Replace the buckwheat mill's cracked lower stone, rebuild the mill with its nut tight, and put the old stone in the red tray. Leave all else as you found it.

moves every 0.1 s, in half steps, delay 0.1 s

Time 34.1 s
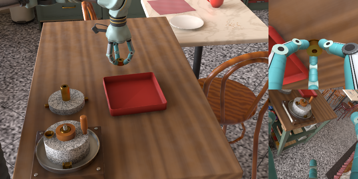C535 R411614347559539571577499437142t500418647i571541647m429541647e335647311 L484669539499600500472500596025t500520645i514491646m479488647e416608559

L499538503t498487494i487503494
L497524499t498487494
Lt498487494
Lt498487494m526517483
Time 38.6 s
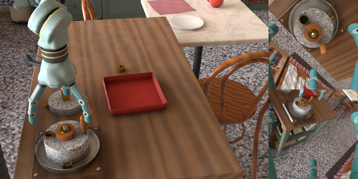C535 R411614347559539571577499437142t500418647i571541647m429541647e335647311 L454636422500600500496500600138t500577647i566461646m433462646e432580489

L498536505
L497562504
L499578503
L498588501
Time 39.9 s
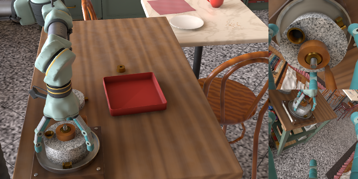C535 R411614347559539571577499437142t500418647i571541647m429541647e335647311 L453661422500600500496500600137t500577647i566461646m433462646e436596491

Li496503500m505502500
Lt500497500i496502500m504502500
Li496502500m504503500
Lt500498500i496502500m504503500
Lt500497499i496503500m504503500
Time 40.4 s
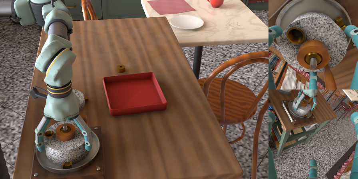C535 R411614347559539571577499437142t500418647i571541647m429541647e335647311 L453661422500600500496500600123t500571647i560465647m440465647e436596491

Lt500497499i496503500m505502500
Lt500497500i495503500m505502500
Lt500496500i499500500m501500500
Lt500496500i500499500
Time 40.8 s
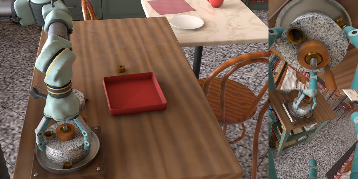C535 R411614347559539571577499437142t500418647i571541647m429541647e335647311 L453661422500600500496500600116t500567647i557468646m444468646e436596491

Lt500499500i497501500m503501500
Lt500487501i479512500m521512500
L498494501t500472499i461523495m538523495
L497478504t500462496i450529488m550529488
L497460504t500462496i451527488
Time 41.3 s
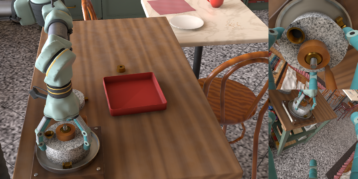C535 R411614347559539571577499437142t500418647i571541647m429541647e335647311 L453661422500600500496500600111t500565647i555469646m445469646e436596490

L497436504
L496418502m548526488
L497396504
L497388512
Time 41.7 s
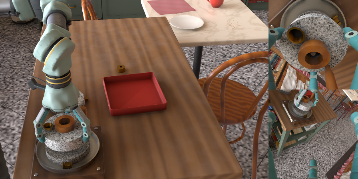C535 R411614347558539571577499437142t500418647i571541647m429541647e335647311 L453652422500600500496500600111t500564647i554469647m445469646e435591491

L495406554
L492442599
L490482642
L490506660
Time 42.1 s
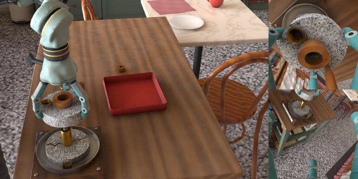C535 R411614346558539571577499437142t500418647i571541647m429541647e335647311 L453639432500600500496500600111t500564647i554469646m445469646e433581497

L488520665e489532652
L487526662e480540647
L486526660e467538644
L487526662
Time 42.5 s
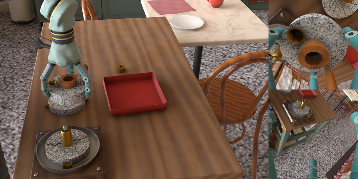C535 R411614347558539571577499437142t500418647i571541647m429541647e335647311 L451643459500600499496501600111t500564647i554469646m445469646e431585524

L487524662
L487526663
L487526663
L487526663
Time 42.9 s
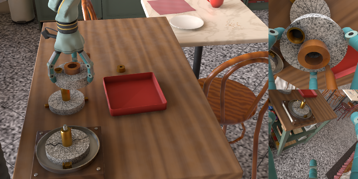C535 R411614347558539571577499437142t500418647i571541647m429541647e335647311 L449649487500600499496501600111t500564647i554469646m445469646e422591549

L487526663
L487526662
L487526662
L488532655m549526488
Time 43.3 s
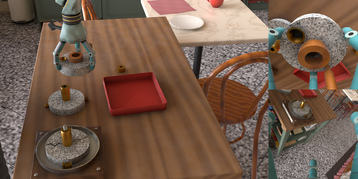C535 R411614347558539571577499437142t500418647i571541647m429541647e335647311 L448655515500600499496501600111t500564647i554469646m445469646e406598569

L488552628
L490572591
L494574552502500499500
L497560521
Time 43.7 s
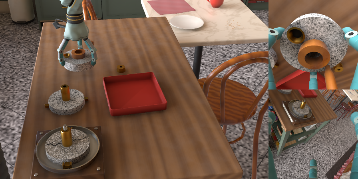C535 R411614347559539571577499437142t500418647i571541647m429541647e335647311 L446666536499600499496501600111t500564647i554469646m445469646e392605580

L497540504
L497524499
L497510499
hold
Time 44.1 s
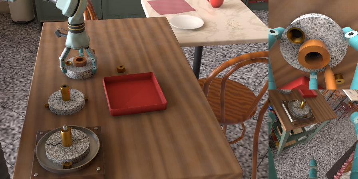C535 R411614347559539571577499437142t500418647i571541647m429541647e335647311 L446674537500600500496500600111t500564647i554469646m445469646e391609581

L497494499
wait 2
L497498499t500481501i474514499m526513499
Lt500499500i500500501m500500501
Lt500501500i501499500m499499500
L497496499t500502500i502499500m498499500
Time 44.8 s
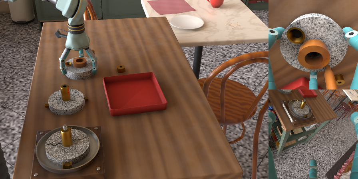C535 R411614347559539571577499437142t500418647i571541647m429541647e335647311 L446674537500600500496500600112t500565647i555469647m445469647e391609580

L497482499t500503500i502499500m498499500
L497460499t500507500i506496500m494496500
L498426501t500507500
L498398496t500503500
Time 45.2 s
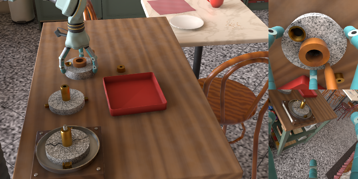C535 R411614347558539571577499437142t500418647i571541647m429541647e335647311 L446672537500600500496500600121t500570646i559467647m441466647e391609581

L500382476500502500500t500499500i501499500m499499500
L502384448500506500500
L504414407500510500500
L506448373501514502500
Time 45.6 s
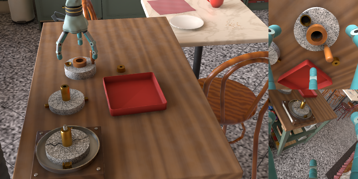C535 R411614347559539571577499437142t500418647i571541647m429541647e335647311 L446654534500600500497500600129t500573646i562464647m437464647e393602579

L506474351501516502500
L507484344500518500500
L506486342500518500500
L506486342500518500500
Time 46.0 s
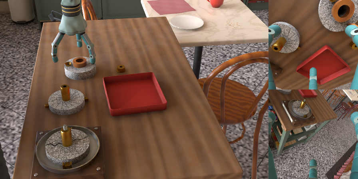C535 R411614347559539571577499437142t500418647i571541647m429541647e335647311 L448648510500600500506500600128t500572646i562464647m437464647e407596567

L506486342498516501500
L507486344497516499500
L507486344497516499500
L507484344499516498500
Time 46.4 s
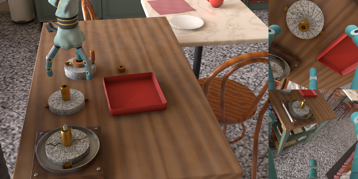C535 R411614347559539571577499437142t500418647i571541647m429541647e335647311 L450646483499600501516500599128t500572646i562464647m437464647e422591548

L507484344499518498500
L507484344499518498500
L508486345497518499500
L507486348498516501500
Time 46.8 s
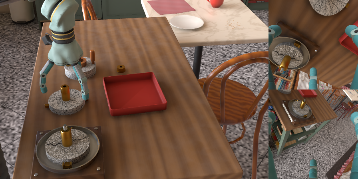C535 R411614347559539571577499437142t500418647i571541647m429541647e335647311 L452643456500600501526499597128t500572646i562464647m437464647e432588523

L505488358498516501500
L505488371499514498500
L502498403499510498500
L501506437499506498500
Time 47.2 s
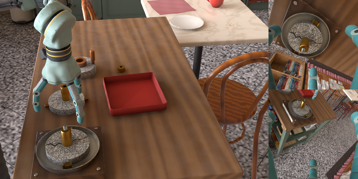C535 R411614347559539571577499437142t500418647i571541647m429541647e335647311 L453642431499600501535500594128t500572646i562464647m437464647e434586498

L500508471497504499500
L499504489
hold
hold
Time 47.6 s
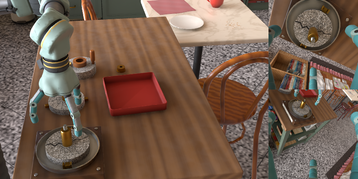C535 R411614347559539571577499437142t500418647i571541647m429541647e335647311 L454643422500600500538500593128t500572646i562464647m437464647e434588490

hold
hold
hold
L497516504
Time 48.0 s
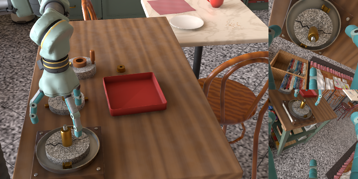C535 R411614347559539571577499437142t500418647i571541647m429541647e335647311 L454643422500600500538500593128t500572646i562464647m437464647e434588490

L498540505
L497570504
L497590504e511574499
L497592504e509578500
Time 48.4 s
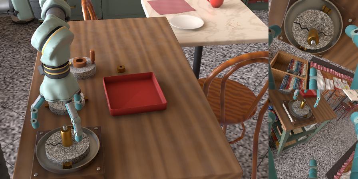C535 R411614347559539571577499437142t500418647i571541647m429541647e335647311 L454649422500600500538500593128t500572646i562464647m437464647e435592490

L497582504
L497562504
L496546502
L496526502
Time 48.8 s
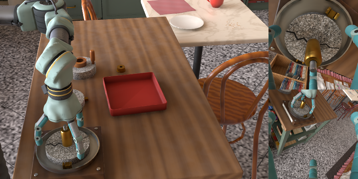C535 R411614347559539571577499437142t500418647i571541647m429541647e335647311 L454663422500600500538500593128t500572646i562464647m437464647e436604491

hold
hold
hold
Lt500495500i497502500m504502500
Lt500494500i496502500
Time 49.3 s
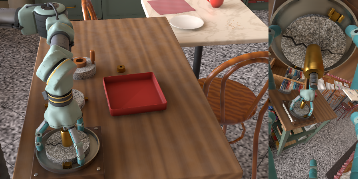C535 R411614347559539571577499437142t500418647i571541647m429541647e335647311 L453667422500600500538500593128t500572646i562464647m437464647e436606491

Li496502500m504502500
Li496502500m504503500
L499496503t500503500i496502500m504503500
Li496503500m500501500
Lt500494501i491505501m509505501
Lt500478502i473516500m528516500
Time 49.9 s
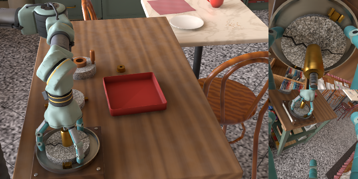C535 R411614347559539571577499437142t500418647i571541647m429541647e335647311 L453667422500600500538500593119t500570646i557467646m442467646e436606491

Lt500464498i456525493m545525493
L499494503t500462497i452528490m549528490
L499480503i452528489
L499462503m547529489
L499436503
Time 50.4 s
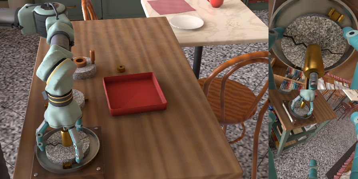C535 R411614347559539571577499437142t500418647i571541647m429541647e335647311 L453667422500600500538500593113t500566647i555468647m445467647e436606491

L497416504
L497402504
L499400503
L499400503
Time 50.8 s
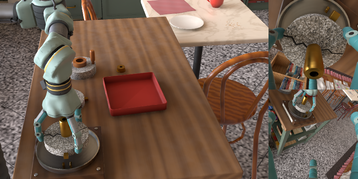C535 R411614347558539571577499437142t500418647i571541647m429541647e335647311 L453656422500600500538500593113t500566647i555468647m445467647e436598491

L502402508
L516410534
L535426568
L555466600
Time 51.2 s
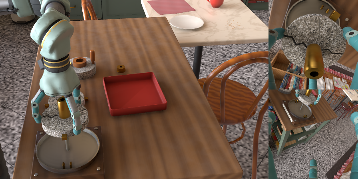C535 R411614347558539571577499437142t500418647i571541647m429541647e335647311 L454641423500600500538500593113t500566647i555468647m445468647e434587491

L565506617
L572534627
L572546627
L572546627
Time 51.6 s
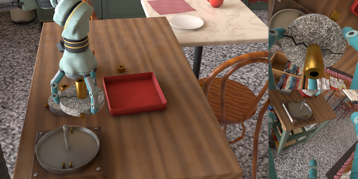C535 R411614347558539571577499437142t500418647i571541647m429541647e335647311 L465640441500600500538501593113t500566647i555468647m445468647e435589505

L570546628
L571544630
L571546630
L573546629
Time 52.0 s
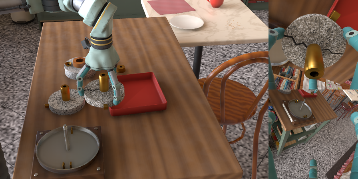C535 R411614347558539571577499437142t500418647i571541647m429541647e335647311 L478649463499600500538501592113t500566647i555468647m445468647e435598519

L572546627
L566540619
L558536607
L545526585
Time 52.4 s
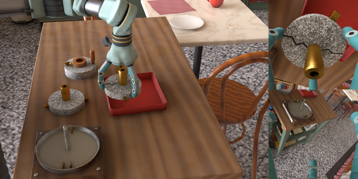C535 R411614347558539571577499437142t500418647i571541647m429541647e335647311 L491659484499600500538501592113t500566647i555468647m445468647e433606526

L532518562
L516504534i454529489m546529489
hold
hold
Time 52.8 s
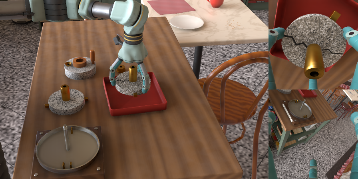C535 R411614347558539571577499437142t500418647i571541647m429541647e335647311 L497664497499600500538501593113t500566647i555468647m445468647e433610526

hold
L496492502
hold
L496500502
L496514500
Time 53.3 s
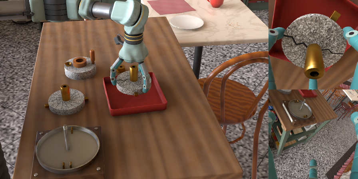C535 R411614347558539571577499437142t500418647i571541647m429541647e335647311 L498664497500600500538500593113t500566647i555468647m445468647e433610527

L495530498
L495542498
L496542500
L496534500
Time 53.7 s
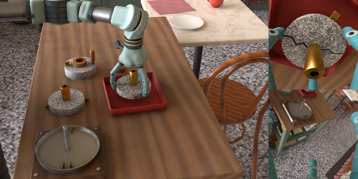C535 R411614347558539571577499437142t500418647i571541647m429541647e335647311 L498669497500600500538500593113t500566647i555468647m445468647e433613526

L496520500
hold
Lm546530489
hold
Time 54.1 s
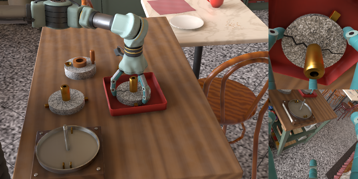C535 R411614347558539571577499437142t500418647i571541647m429541647e335647311 L498674496500600500538500593113t500566647i555468647m445468647e433616526

hold
L496500502t500472500i464522495m535523495
Lt500490501i488508501m512508501
Lt500501500i501500500m499500500
L496496502t500502500i502499500m498499500
L497482504t500502500i503498500m498498500
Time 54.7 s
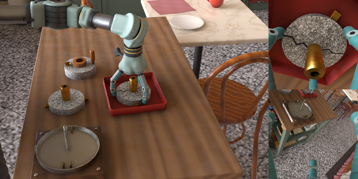C535 R411614347559539571577499437142t500418647i571541647m429541647e335647311 L497674496500600500538500593115t500568647i556468647m444468647e433616526

L497460504t500503500i503498500m497498500
L497424504t500505500i505497500m494497500
L491398500500504500500t500503500m496498500
L464392495500522500500t500501500
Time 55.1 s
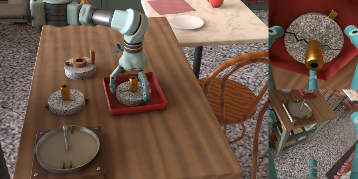C535 R411614347559539571577499437142t500418647i571541647m429541647e335647311 L498669496500600500538500593124t500572647i560466647m440465647e433613526

L432406488500546500500t500498500
L399440484500570500500
L377470479500586500500
L364492476501594502500
